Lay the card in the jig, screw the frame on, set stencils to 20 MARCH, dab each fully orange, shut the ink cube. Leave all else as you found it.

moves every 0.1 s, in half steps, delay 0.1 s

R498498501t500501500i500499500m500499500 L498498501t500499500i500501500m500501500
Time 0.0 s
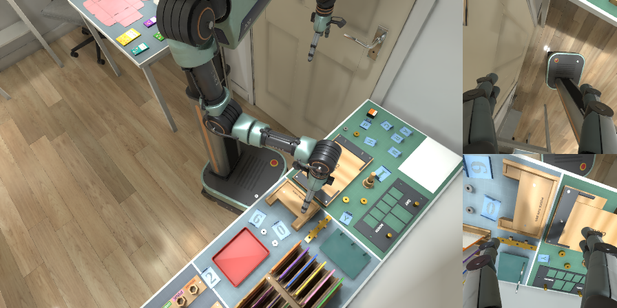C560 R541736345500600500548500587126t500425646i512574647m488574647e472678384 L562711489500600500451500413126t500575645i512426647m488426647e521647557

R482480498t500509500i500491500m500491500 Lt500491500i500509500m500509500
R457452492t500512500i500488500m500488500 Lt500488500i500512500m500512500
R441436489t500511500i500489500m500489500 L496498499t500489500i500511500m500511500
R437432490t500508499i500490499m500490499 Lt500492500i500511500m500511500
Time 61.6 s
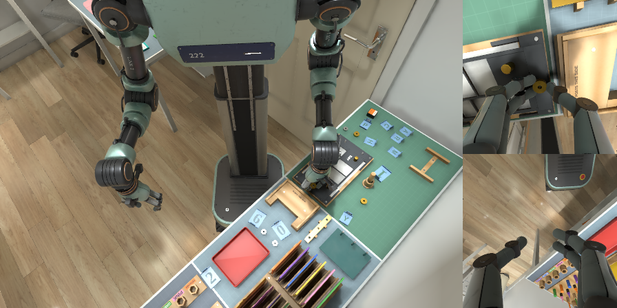C560 R408717330500600500600500495041t500470645i512528647m488528647e407676408 L547756359500600500404500471014t500517645i512486647m488487647e552670433

L501498502500612500500t500489496
L501498502500612500500
L501498502500610500500
L500498500498612501500
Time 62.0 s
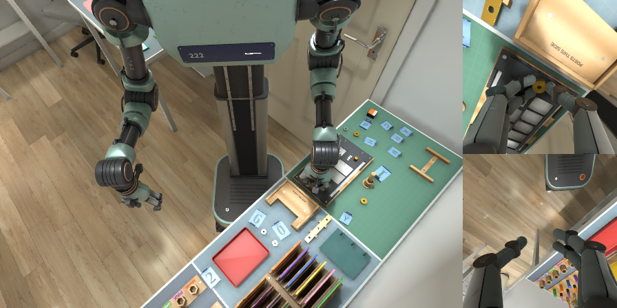C560 R408717330500600500600500495041t500470645i512528647m488528647e407676408 L547756359500600500414500551013t500517645i512486647m488487646e552670433

L500498500498610501500
L500498500500610500500
L500498500500610500500
L498498501500610500500
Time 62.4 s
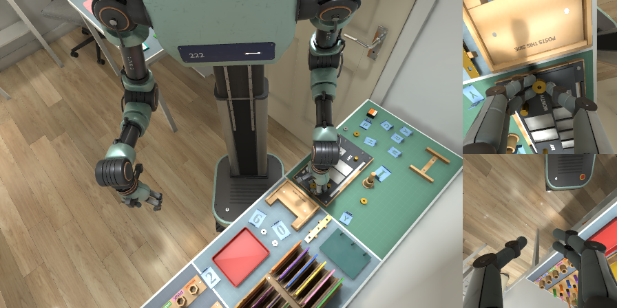C560 R408717331500600500600500495041t500470645i512528647m488528647e407676408 L547756359500600500490500599013t500517645i512486647m488487646e552670433

L498498501500610500500
L498498501498610501500
L499498503498612501500
L499498503500614500500
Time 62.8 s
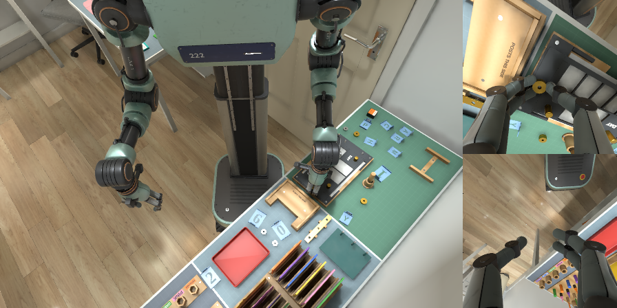C560 R408717330500600500600500495041t500470645i512528647m488528647e407676408 L547756359500600500558501582013t500517645i512486647m488487646e553670433

L499498503500612500500
L499498503500612500500
L499498503500612500500
L499498503500612500500
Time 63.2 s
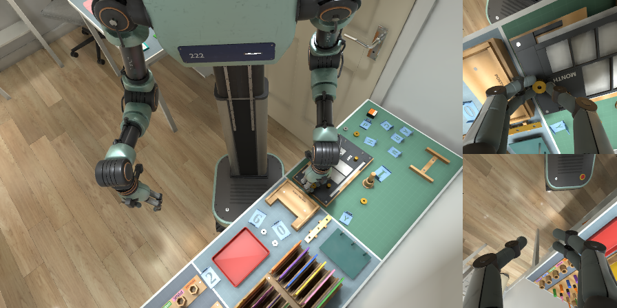C560 R408717330500600500600500495041t500470645i512528647m488528647e407676408 L547756358500600500599500512013t500517645i512486647m488487646e553670433

L499498503500610500500
L499498503500612500500
L499498504498612501500
L499498504498610501500
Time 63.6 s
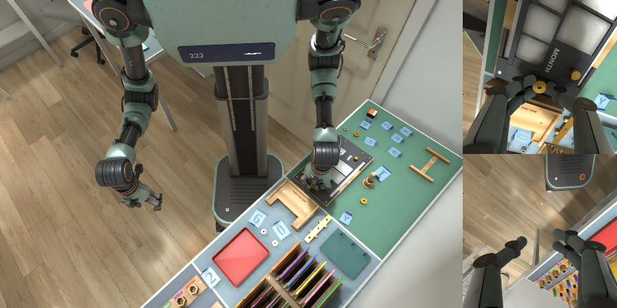C560 R408717330500600500600500495041t500470645i512528647m488528647e407676408 L547756358499600500576501435013t500517645i512486647m488487646e553670433

L499498504499612498500
L499498504499602498500
L499498504500564500500
L501498504500524500500
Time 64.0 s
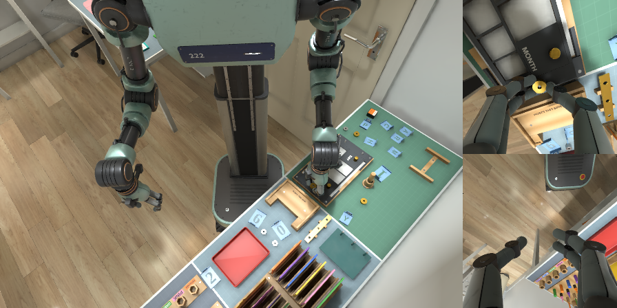C560 R408717330500600500600500495041t500470645i512528647m488528647e407676408 L547756358500600500518500402013t500517645i512486647m488487646e552670433

hold
hold
L499492504t500492497i500507497m500505498
L501488504500492500500t500497499i500502499m500502499
L501488502500454500500t500501500i500499500m500499500
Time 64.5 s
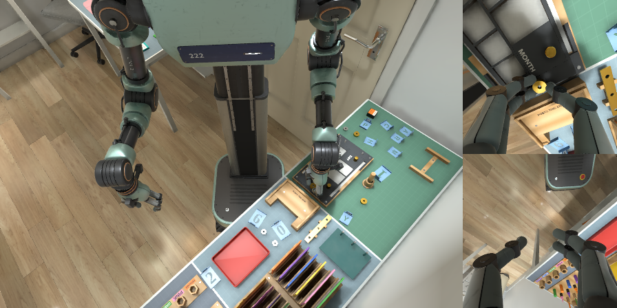C560 R408717330500600500600500495041t500470645i512528647m488528647e407676408 L547756358500600500517500401014t500518646i512486647m488487646e552670433

L501492502500412500500t500501500i500497500m500498500
L499496503500392500500t500503500i500496500m500497500
L501500502500388500500t500504500i500495500m500496500
L501500502500388500500
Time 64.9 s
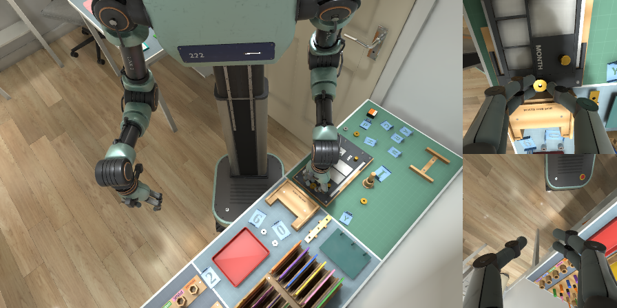C560 R408717331500600500600500495041t500470645i512528647m488528647e407676408 L547755359500600500572500431019t500520646i512483647m488485646e552670433

L501498502500390500500t500500499i500497500m500496500
L500498500500388500500t500499500
L500498500500390500500t500499500
L501500502500388500500
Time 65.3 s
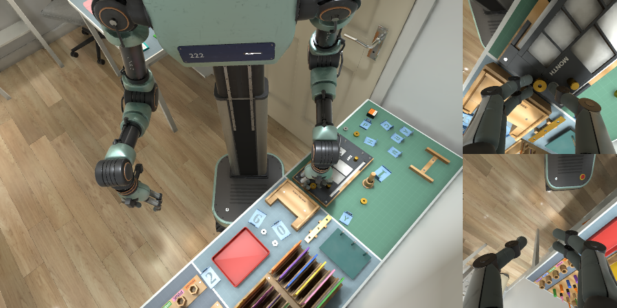C560 R408717330500600500600500495041t500470645i512528647m488528647e407676408 L547755359500600500600500505024t500521645i512480647m488481646e552670433

L501500502500386500500
L501498502500388500500
L500498500500388500500
L501498502500390500500
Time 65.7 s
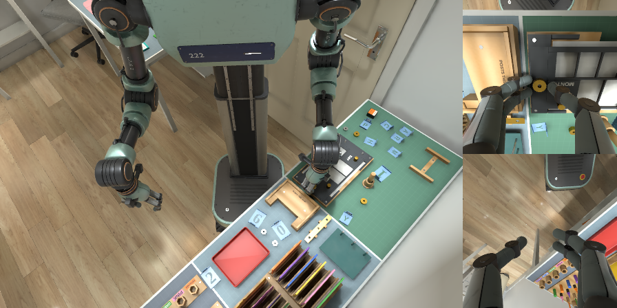C560 R408717330500600500600500495041t500470645i512528647m488528647e407676408 L547755359500600500564500577024t500521646i512480647m488480647e552670433

L499498503500388500500
L499498503500388500500
L501500502498390501500
L501500502498390501500
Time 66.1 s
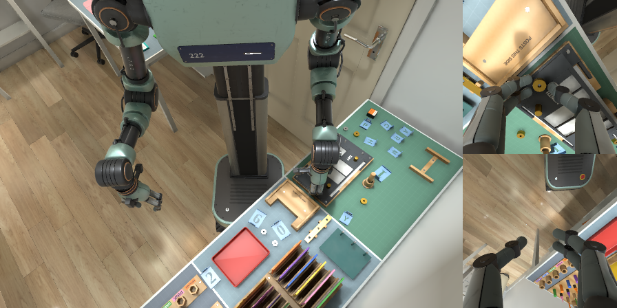C560 R408717330500600500600500495041t500470645i512528647m488528647e407676408 L547755359500600500485500599024t500521646i512480647m488480647e552670434

L501498502500390500500
L500498500500390500500
L500498500500390500500
L501500502500388500500
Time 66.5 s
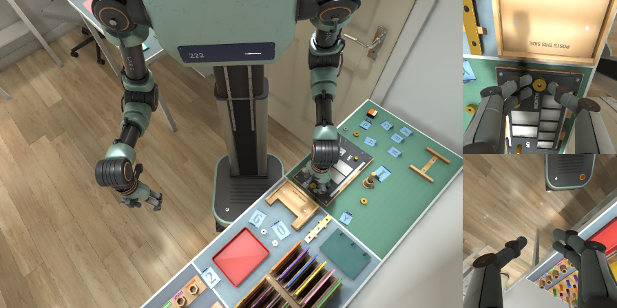C560 R408717330500600500600500495041t500470645i512528647m488528647e407676408 L547755359500600500418500557024t500521646i512480647m488480647e552670434

L501500502500388500500
L501498502500388500500
L501498502500388500500
L501498502500390500500
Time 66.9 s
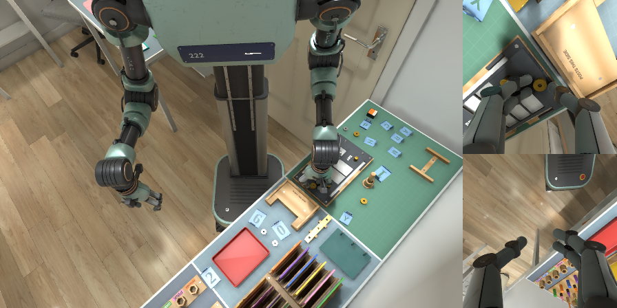C560 R408717330500600500600500495041t500470645i512528647m488528647e407676408 L547755359500600500403500477024t500521646i512480647m488480647e553670434

L499500503500390500500
L498500501500388500500
L500498500500398500500
L501498502500434500500
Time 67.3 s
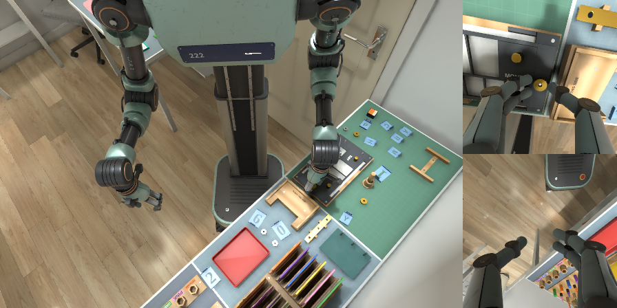C560 R408717330500600500600500495041t500470645i512528647m488528647e407676408 L547755359500600500450500413024t500521646i512480647m488480647e552670433

L501498502500478500500
hold
hold
L500504500t500495500i500505500m500505500
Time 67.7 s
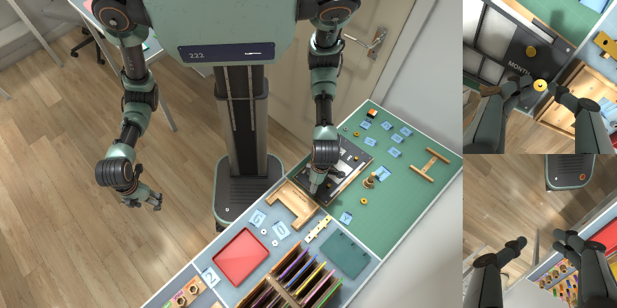C560 R408717330500600500600500495041t500470645i512528647m488528647e407676408 L547755359500600500468500405024t500521646i512480647m488480647e552670433

L500510500
Lt500495500i500505500m500505500
L501502502498506501500t500500499i500505500m500505500
L501500504498546501500t500501500i500505500m500505500
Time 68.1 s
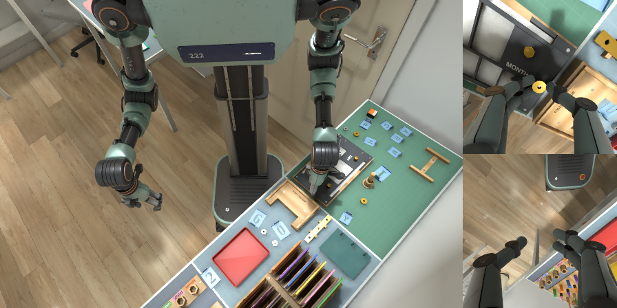C560 R408717330500600500600500495041t500470645i512528647m488528647e407676408 L547756358500600500466500406016t500518646i512484647m488485647e552670433

L501500504500588500500t500497499i500502499m500501499
L501500502500606500500t500491497i500503498m500502498
L498500501500610500500t500486495i500505497m500504498
L501498502499610498500t500486495i500507497m500506498
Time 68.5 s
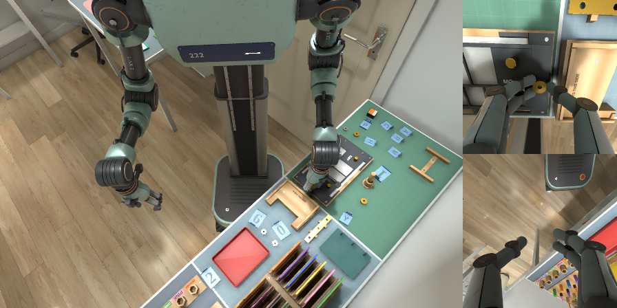C560 R408717330500600500600500495041t500470645i512528647m488528647e407676408 L547756358499600500412499453014t500517645i512485646m488486646e552671433

L501498502499610498500t500488496
L501498502500614500500
L503498501500612500500t500489496i500508497m500507497
L503498501498612501500
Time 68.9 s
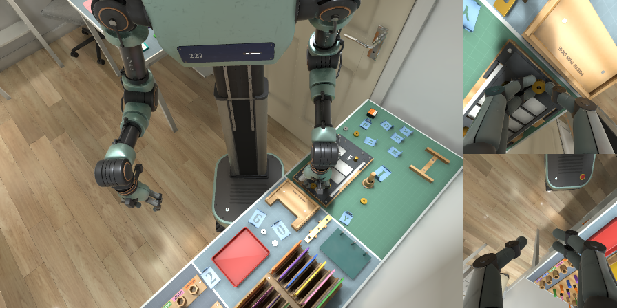C560 R408717331500600500600500495041t500470645i512528647m488528647e407676408 L547756359500600500405500533013t500516645i512486646m488486646e552671433

L503498501498610501500
L502498499500610500500
L502498499500612500500
L500498500500610500500
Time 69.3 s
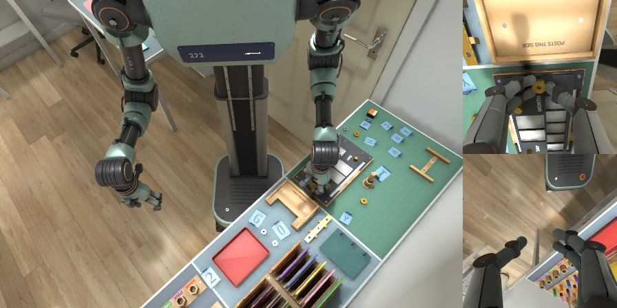C560 R408717331500600500600500495041t500470645i512528647m488528647e407676408 L547756359500600500460500591013t500516645i512486646m488486646e552670433

L500498500497612499500
L500498500498610501500
L500498500500612500500
L499498498500610500500
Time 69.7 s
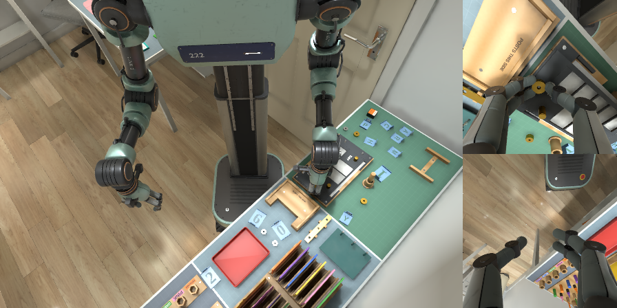C560 R408717331500600500600500495041t500470645i512528647m488528647e407676408 L547757359500600500540500592013t500516645i512486646m488486646e552670433

L497498499500612500500
L498498501500610500500
L498498501498610501500
L498498501498610501500
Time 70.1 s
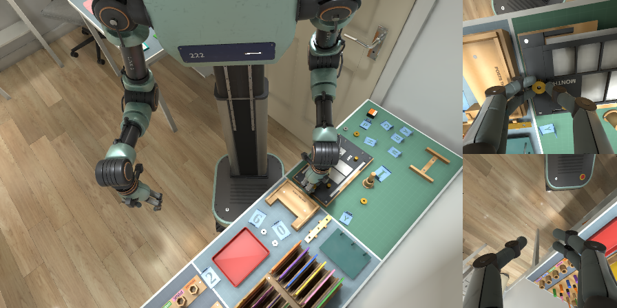C560 R408717330500600500600500495041t500470645i512528647m488528647e407676408 L547757359500600500595500532013t500516645i512486646m488486646e552670433

L498498501500610500500
L496498501500612500500
L496498501500610500500
L497498503500610500500
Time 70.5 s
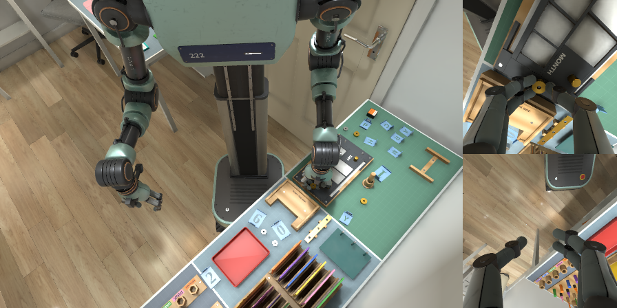C560 R408717330500600500600500495041t500470645i512528647m488528647e407676408 L547757358500600500588500453013t500516645i512486646m488486646e552671433

L497498503500612500500
L497498503500610500500
L497498503500604500500
L498498505500566500500
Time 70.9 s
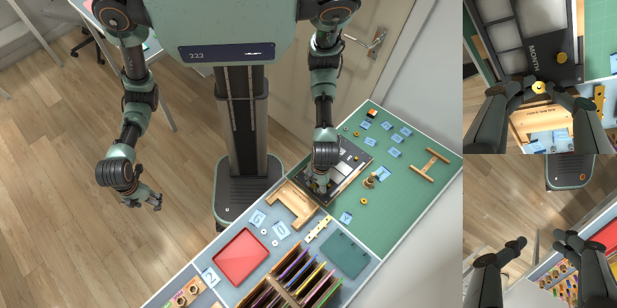C560 R408717330500600500600500495041t500470645i512528647m488528647e407676408 L547757358500600500526500403013t500516645i512486646m488486646e552671433

L499498504500524500500
hold
hold
L499492504t500492497i500505499m500505499
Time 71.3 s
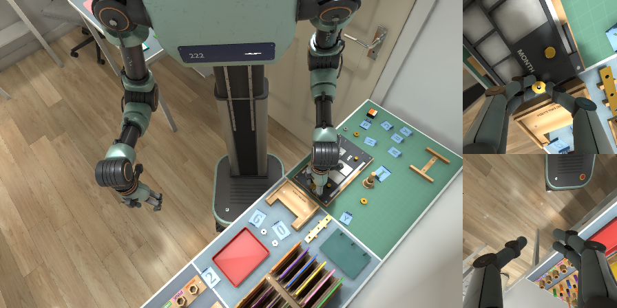C560 R408717330500600500600500495041t500470645i512528647m488528647e407676408 L547757358500600500516500401013t500516645i512486646m488486646e552671433

L499488504500492500500t500497499i500502499m500502499
L499490504500456500500t500501500i500499500m500499500
L499492503500418500500t500502500i500498500m500498500
L499494503500402500500t500503500i500496500m500497500
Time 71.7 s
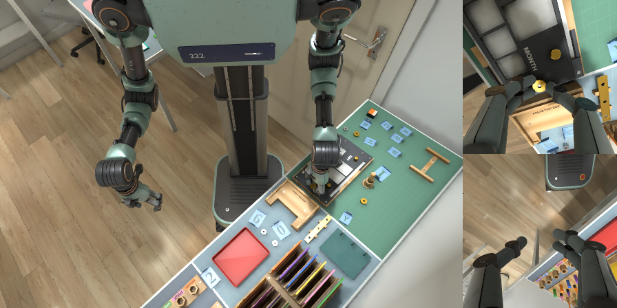C560 R408717330500600500600500495041t500470645i512528647m488528647e407676408 L547755358500600500546500411016t500519646i512485646m488485646e552670433

L499498503500400500500m500497500
L501500502500396500500
L501500502500398500500i500498500m500498500
L501500502500396500500i500498500m500498500
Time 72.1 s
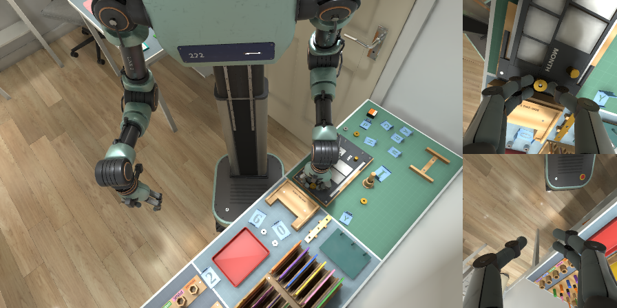C560 R408717330500600500600500495041t500470645i512528647m488528647e407676408 L547755359500600500595500467021t500521646i512482646m488482646e552670433

L501498502500398500500
L500498500500396500500
L500498500498396501500m500499500
L501500502498396501500
